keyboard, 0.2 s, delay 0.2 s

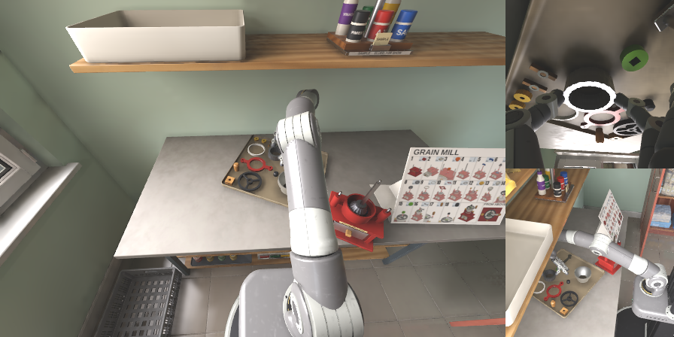R 129 629 713, -39 91 -13, 27 -2 -96, 76, tips 0 -51 175, 30 119 162, 0 48 178, -30 119 161. Base. Camera 1503, 0 73 68, 100 0 0

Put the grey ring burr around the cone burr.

> d18 r18 s20 i2 e1 j1 x15 index 0 -5 2 ring 0 -4 3
